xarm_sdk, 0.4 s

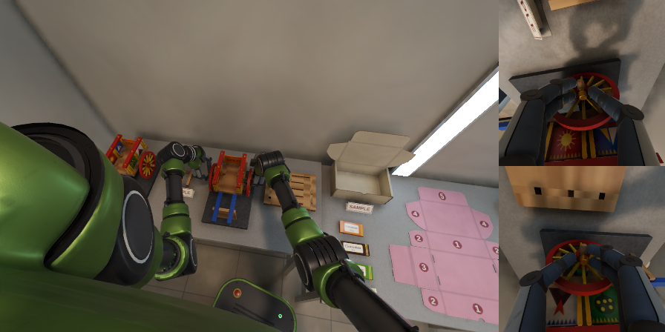R 543 210 930, -12 17 -98, -90 -43 4, 17, tips 0 -17 145, 12 16 147, -12 17 147. L 483 414 930, 6 -24 -97, 100 1 6, 17, tips 0 18 146, 12 -16 146, -12 -16 147. Base. Head 25 57. Camera 97 32 1786, 49 23 -84, 42 -91 0
right.set_servo_cartesian([542.9, 210.0, 930.1, 177.9, 11.6, -64.7])
right.set_gripper_position(112)
right.move_thumb(0.0, -17.4, 145.1)
right.move_index(11.5, 15.7, 146.7)
right.move_middle(-11.5, 17.0, 146.8)
left.set_servo_cartesian([483.1, 413.7, 929.9, 176.4, 13.6, 90.0])
left.set_gripper_position(117)
left.move_thumb(0.0, 18.0, 145.8)
left.move_index(11.5, -16.3, 146.3)
left.move_middle(-11.5, -16.5, 146.6)
base.move(0.0, 0.0, 0.0)
head.move(24.9, 57.3)

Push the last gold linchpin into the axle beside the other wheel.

right.set_servo_cartesian([538.5, 208.8, 932.7, 177.9, 11.6, -64.7])
right.set_gripper_position(115)
right.move_thumb(0.0, -17.5, 144.7)
right.move_index(11.5, 16.1, 146.8)
right.move_middle(-11.5, 16.5, 146.8)
left.set_servo_cartesian([479.1, 412.6, 931.3, 176.4, 13.7, 89.9])
left.set_gripper_position(118)
left.move_index(11.5, -16.6, 146.2)
left.move_middle(-11.5, -16.1, 146.5)
base.move(0.0, -0.1, 0.0)
